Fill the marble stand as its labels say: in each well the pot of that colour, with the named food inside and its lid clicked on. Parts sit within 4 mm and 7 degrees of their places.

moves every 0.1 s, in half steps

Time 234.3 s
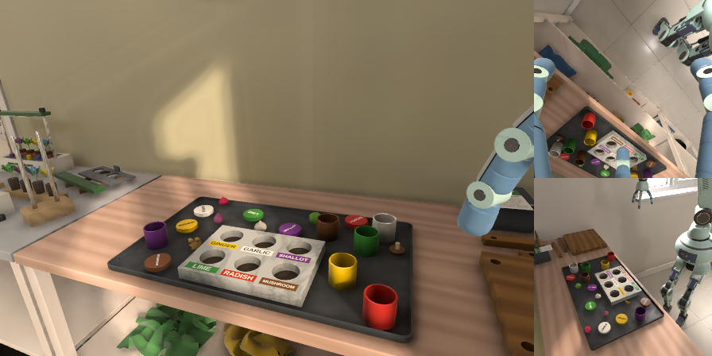C521 R541525276499600500400499508142t500418647i571541647m429541647e461445245

hold
B503501498
B512503493
B523505486
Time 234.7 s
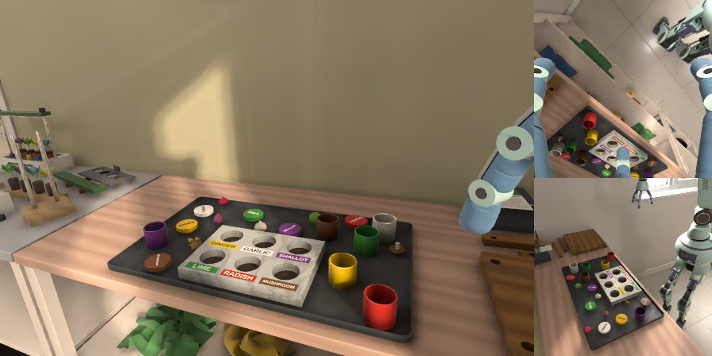C521 R541525277499600500400499510142t500418647i571541647m429541647e461445247

B535507479
B545510473
B553511469
B558512465
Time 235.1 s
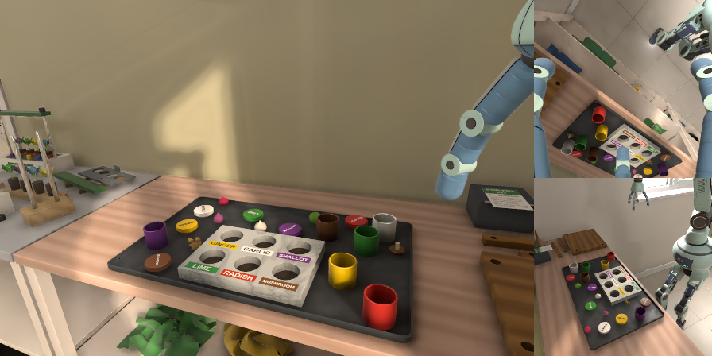C521 R542525290499600500402499518142t500418647i571541647m429541647e460445264

B563513462
B564513461
B563513462
B560512464
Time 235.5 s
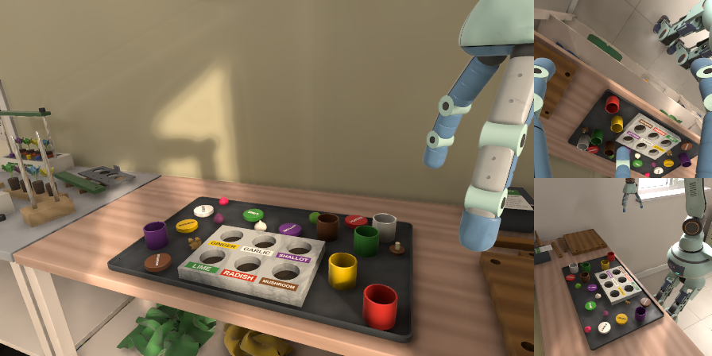C521 R545525307499600500404499529142t500418647i571541647m429541647e460445291

B554511467
B547510471
B538508477
B528506483
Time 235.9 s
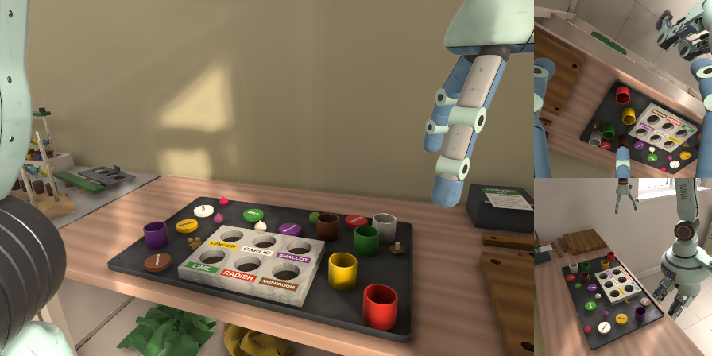C521 R548525319499600500407500537142t500418647i571541647m429541647e463445310

B516504490
hold
hold
hold
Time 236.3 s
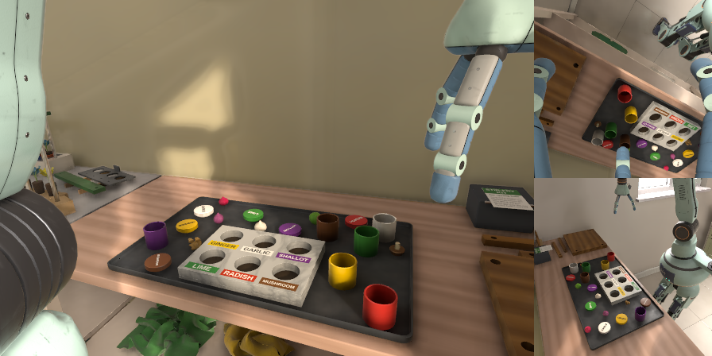C521 R549525319499600500407499538142t500418647i571541647m429541647e464445314

hold
hold
hold
hold
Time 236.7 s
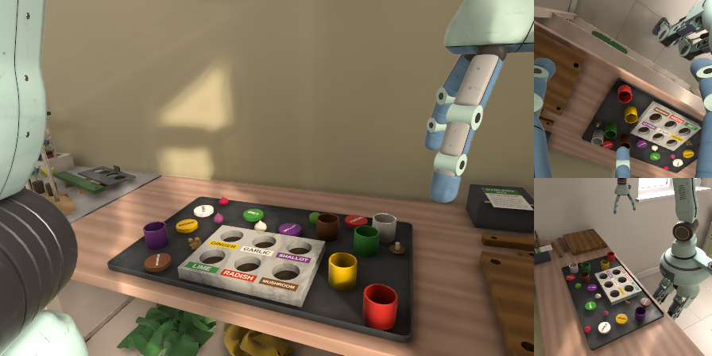C521 R549525320499600500407499538142t500418647i571541647m429541647e464445314

R500512518500502500500t500502500i498499500m502499500
R500528540500506500500t500512500i490494500m510494500
R502546565500510500500i490494500m510494500
R502556584500512500500t500510499i491495499m509495499
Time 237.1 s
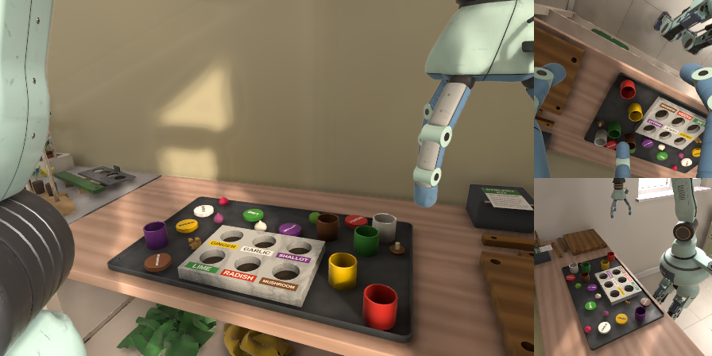C521 R549533330499600500410500543125t500429647i561535647m439535647e466446316

R501564594500514500500t500507499i491495499m509495499
R500564592501514498500t500506500i490495500m510495500
R501564591501514498500t500505500i489494500m511494500
R501564591503514500500t500506500i489494500m511494500
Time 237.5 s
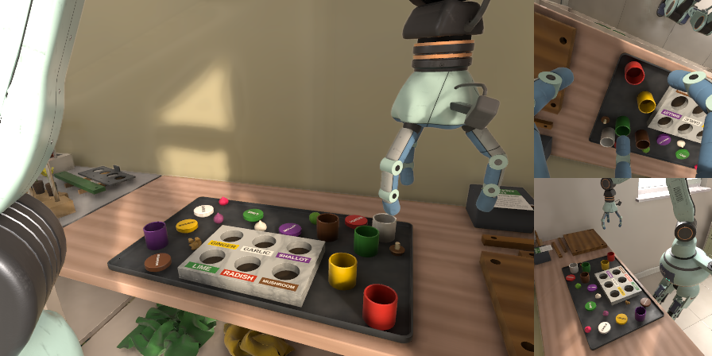C521 R549547350500600499415500552102t500437646i549529647m451529647e473450322

R502564592503514500500t500507500i490494500m510494500
R501564594501514498500t500508500i490494500m510494500
R500562592501514498500t500509500i491495500m509495500
R500562592503514500500t500509500i496497500m504497500
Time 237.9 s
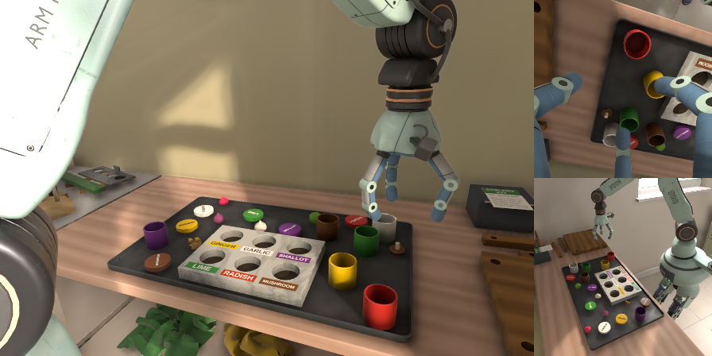C521 R549561370500600499421500561077t500447646i538522647m462522647e481456332

R502564592503514500500t500509500i497498500m503498500
R501566594501514498500t500503500i499499500m501499500
R501564594501514498500t500506499i489494498m511494498
R502564592503514500500t500505500i499499500m501499500
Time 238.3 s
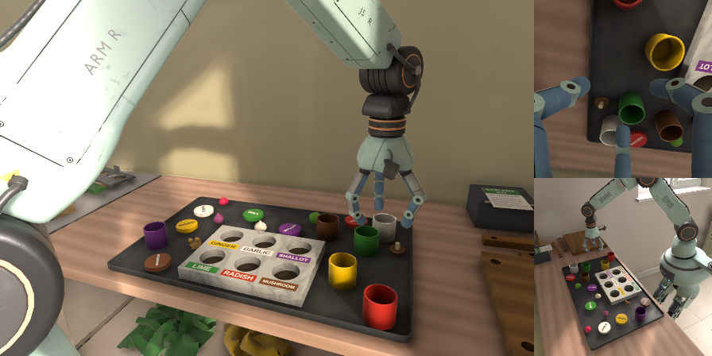C521 R550575390500600499428500569063t500455646i532519646m468518646e489466344

R501564591503514500500
R502560586501514498500t500503501
R501546567501510498500
R500530543502506501500t500501500i501501500m499501500
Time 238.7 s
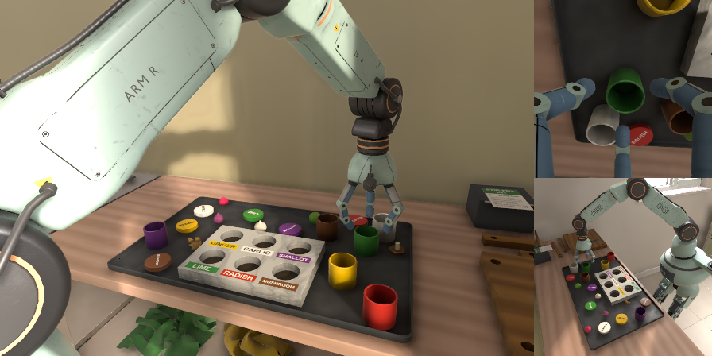C521 R550586407500600499434501575065t500459647i535520647m465520647e494479355

R501512520
R500504506501502498500
hold
hold
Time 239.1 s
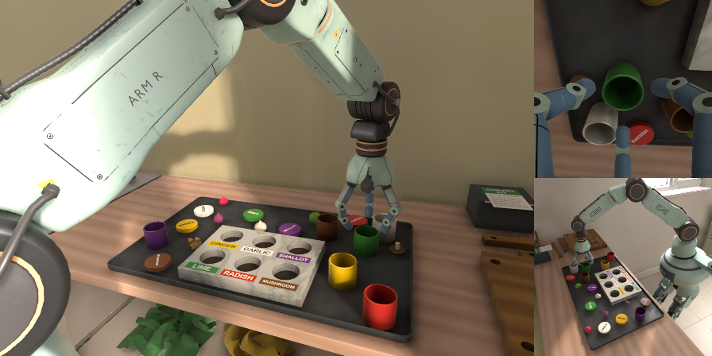C521 R550587408500600500435500576066t500459647i536521647m464520647e494481357

hold
hold
R501518498
R501536498
R501540498
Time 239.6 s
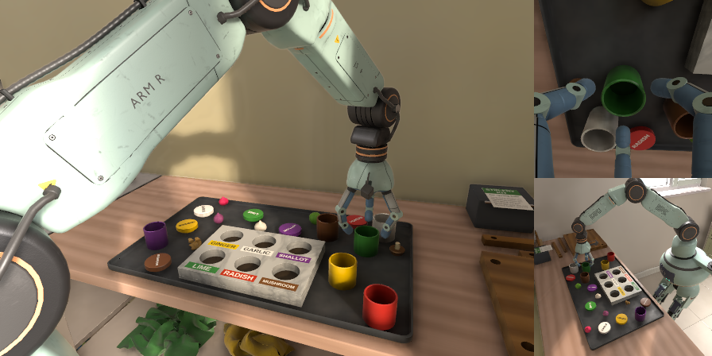C521 R550591408500600500435500576066t500459647i536521647m464520647e495483358

R500534500
R500524500
R500514500
R500506500
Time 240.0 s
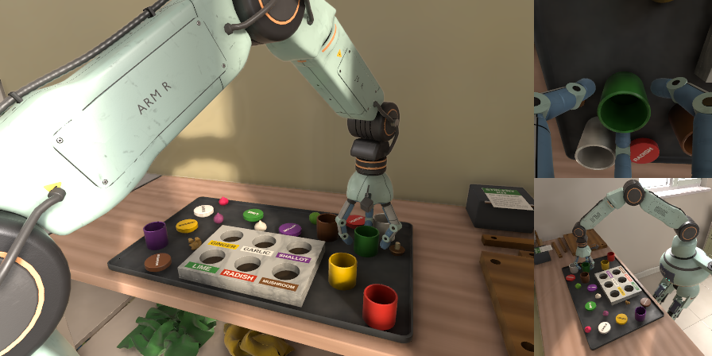C521 R550597408500600500435500576066t500459647i536521647m464520647e497485359

hold
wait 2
Rt500505500i496498500m504498500
hold
Rt500505500i496498500m504498500
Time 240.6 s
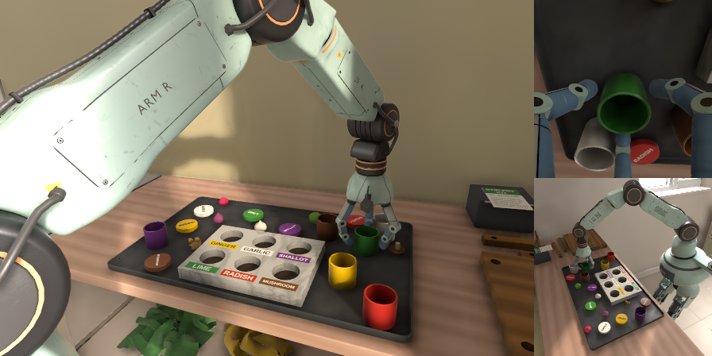C521 R550597408500600500435500576060t500463647i533519647m467519647e497485359

Rt500505500i496497500m504497500
Rt500505500i496497500m504497500
Rt500505500i496497500m504497500
Rt500505500i496498500m504498500
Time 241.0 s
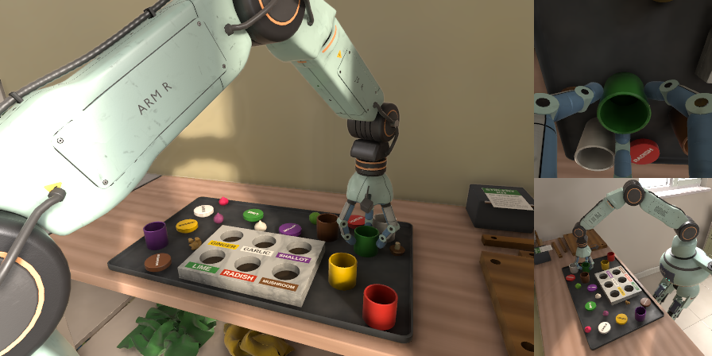C521 R550597408500600500435500576049t500468647i529516647m471516647e497485359

Rt500501500i499500500m501500500
Rt500503499i496498499m504498499
Rt500506498i491495497m509495497
Rt500509497i488493496m512493496
hold
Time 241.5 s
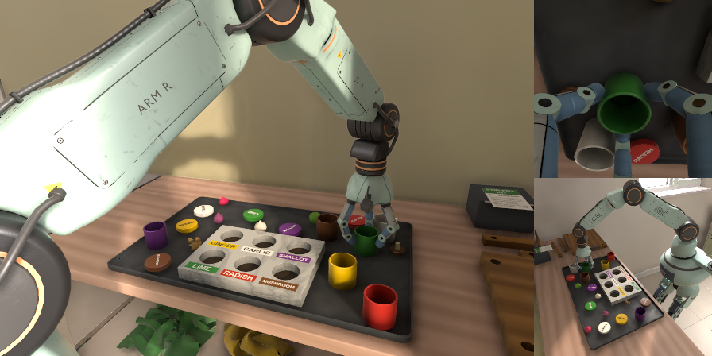C521 R550597408500600500435500576046t500470646i527516646m472515646e497485359

R500492500
R497480500
R481464497
R454450495
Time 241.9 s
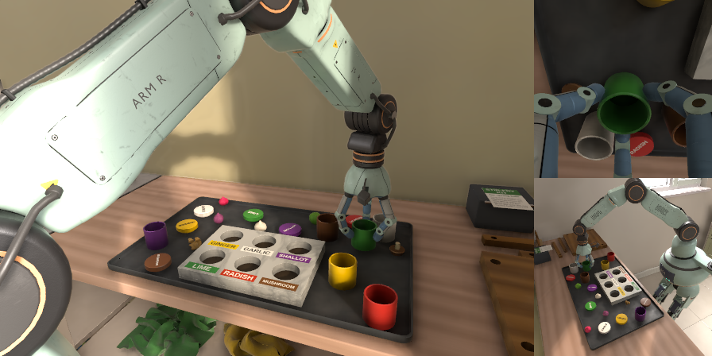C521 R547591408500600500435500576046t500470646i527516646m472515646e495482358

R424454493
R404472491500502503500
R396488489
R391496488499502502500
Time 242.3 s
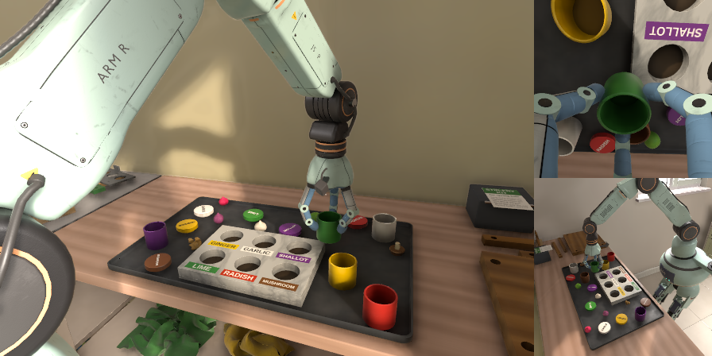C521 R527586406500600500436500576046t500470646i527516646m472515646e483470354

R391500488
R390502489500502500500
R390504489
R390504489500502503500
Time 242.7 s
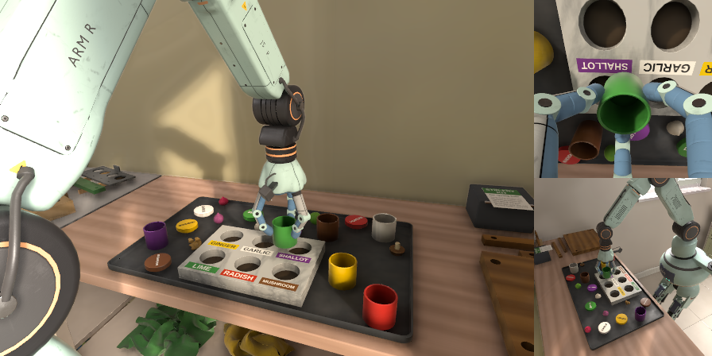C521 R503586403501600500437500577046t500470646i527516646m473515646e471462351

R390502489
R390502489499502502500
R393504489
R396504489500502503500
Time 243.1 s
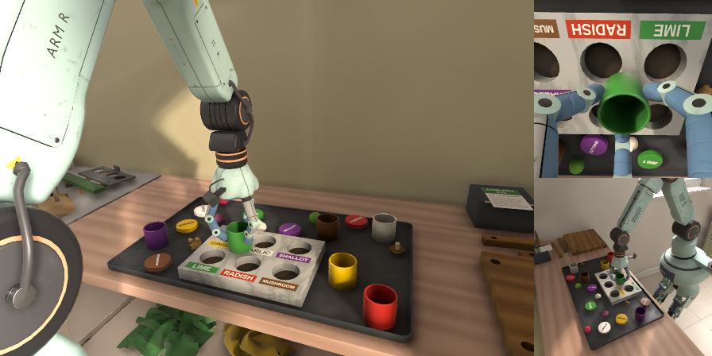C521 R479587401501600500438500578046t500470646i527516646m473515646e461457349

R409502490
R434502493
R463500497
hold
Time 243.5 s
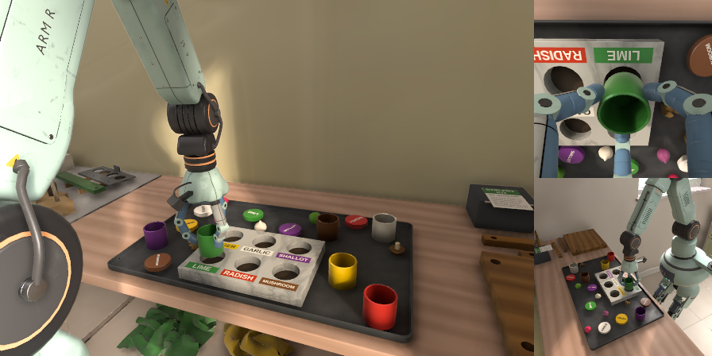C521 R467587400500600500438500579046t500470646i527516646m473515646e455455348

hold
hold
R501508498500502500500
R503518497
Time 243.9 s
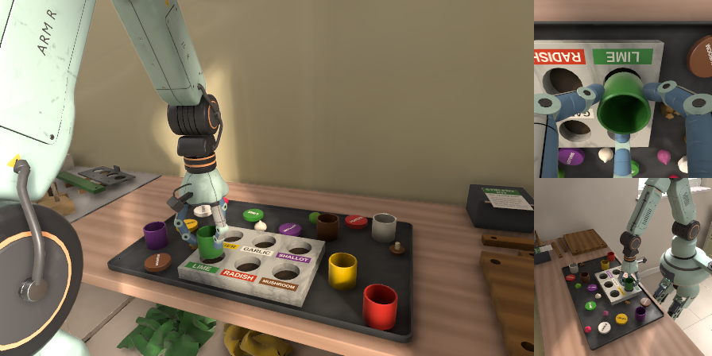C521 R467589400500600500439500579046t500470646i527516646m473515646e456456348

R503520500i490493496
R502518501
R500516500
R500516500
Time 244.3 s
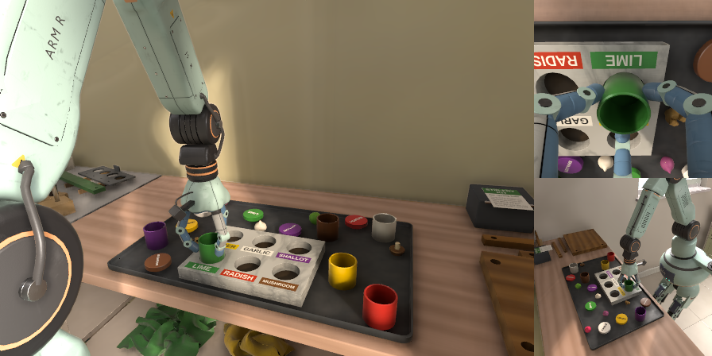C521 R467592400500600500439500579046t500470646i527515646m473515646e456458351

R500514500
R500512500
R500508500
hold
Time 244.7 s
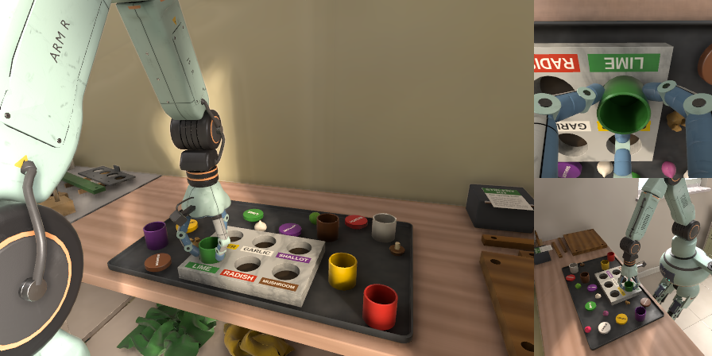C521 R467595400500600500439500579046t500470646i527515646m473515646e457459353

hold
Rt500506498i492495497m508496497
Rt500502499i497498499m503499499
Rt500499500i501501500m499501500
Rt500497500i503502500m497502500
Rt500495500i504502500m496502500
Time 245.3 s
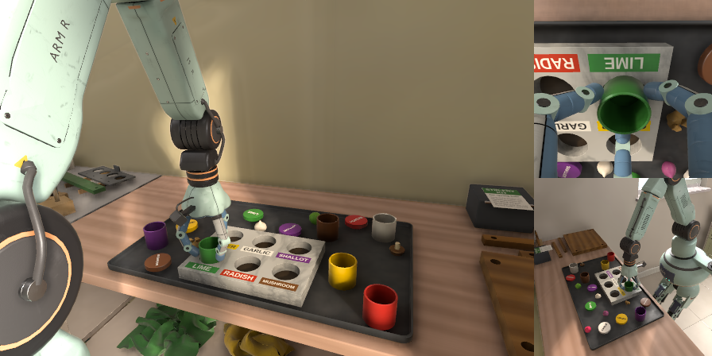C521 R467595400500600500439500579050t500468646i529517646m471517646e457459353

Rt500490500i508504500m492504500
Rt500492500i505503500m494503500
Rm497502500
R500496500t500499500
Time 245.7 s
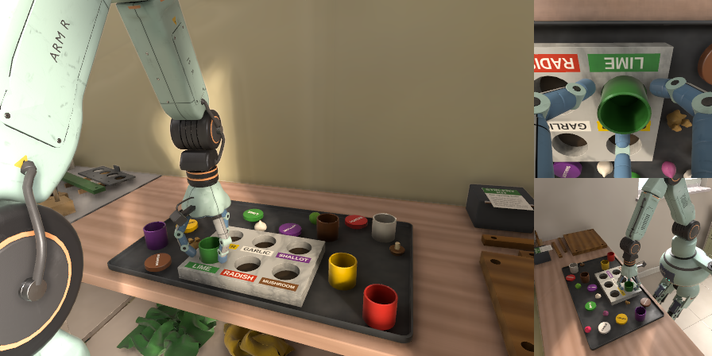C521 R467595400500600500439500579065t500459646i535520646m465520646e457459353

R501478498
R505456497
R526436485
R550430472
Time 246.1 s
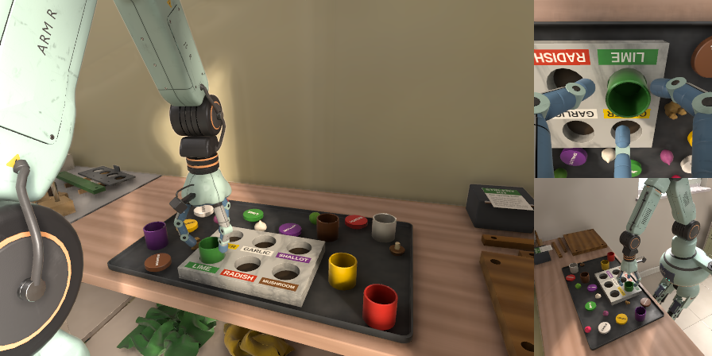C521 R470586398500600500439500579065t500459646i535520646m465520646e456455346

R576450458
R591480449498500499500
R598502448
R600512446
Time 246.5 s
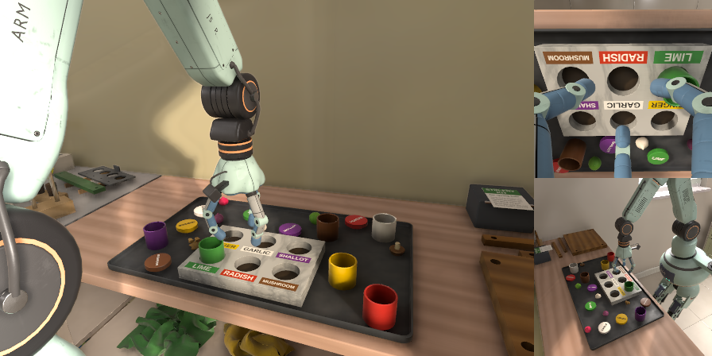C521 R488580388499600500439499579065t500459646i535520646m465520646e460451337

R600516446
R600516446
R600516446
R600518446
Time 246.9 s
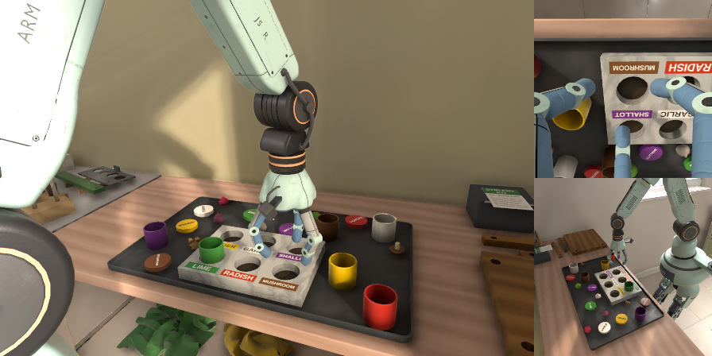C521 R509583376499600501439499579065t500459646i535520646m465520646e469453337

R600516446
R600516446
R598516448
R594516449
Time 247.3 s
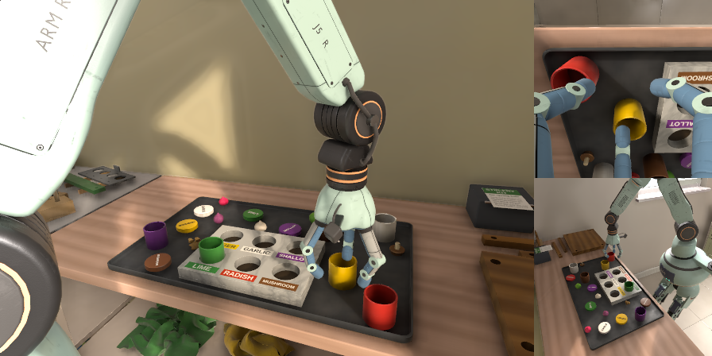C521 R530586365499600501439499579065t500459646i535520646m465520646e481457335

R575514459
R549510474
R523504488
hold
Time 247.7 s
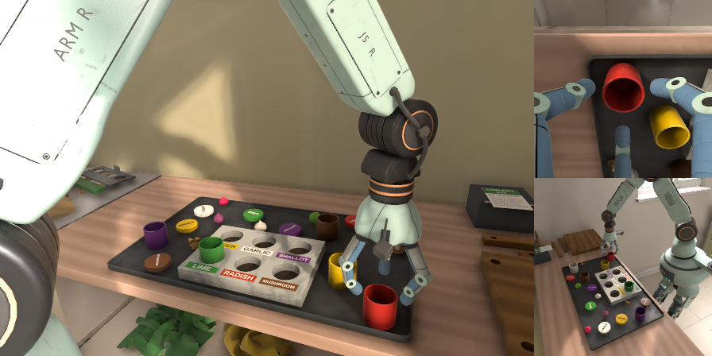C521 R542588358499600500439499579065t500459646i535520646m465520646e488461334

R500500500
hold
R500502500
R500518500
